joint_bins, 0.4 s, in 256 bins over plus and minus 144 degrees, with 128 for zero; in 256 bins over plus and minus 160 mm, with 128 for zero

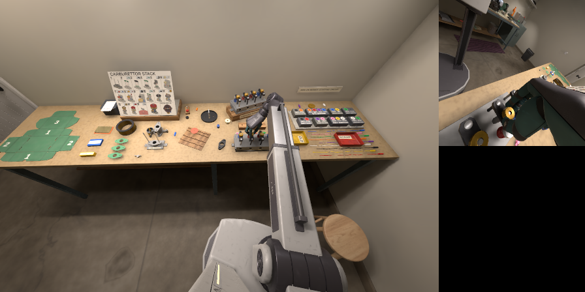R joints -11 87 224 32 -108 -120, 648 205 977, -1 0 -100, -71 70 1, 17, tips 15 30 122, 24 62 123, 6 62 122, -8 29 64, -17 31 56. Torso joints 709. Base. Camera 22 196 1678, 54 19 -82, 34 -94 0

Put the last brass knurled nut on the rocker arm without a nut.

130 128 88 133 142 148 5 128 130 127 128 127 128 128 127 128 128 128 128 128 128 128 128 128 128 128
